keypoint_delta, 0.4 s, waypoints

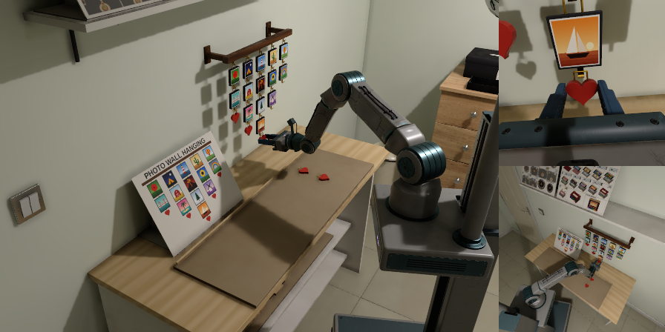R 54 928 1820, -82 18 54, 55 0 83, 45. Base. Camera 1061, -1 50 86, 100 1 0

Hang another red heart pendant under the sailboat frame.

R494509504504498507496498493 B500500500
